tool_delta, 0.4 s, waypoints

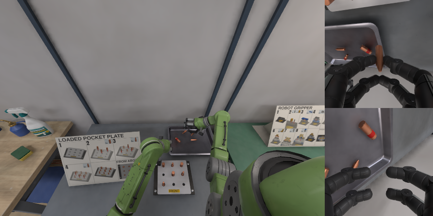R 172 675 514, -68 69 25, -70 -71 7, 20, tips 19 -18 131, 18 18 130, -18 18 131, -18 -18 131. L 20 632 358, 26 80 55, -96 16 21, 7, tips 18 12 146, 18 -11 146, -18 -4 146, -18 6 145. Base. Camera 771, 0 68 73, 100 0 0

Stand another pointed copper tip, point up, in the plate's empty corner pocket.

R510490499524512435500t500500500i500500500m500500500r500500500 L564494466486501504493t500487494i500519491m500518490r500483491 B500500500
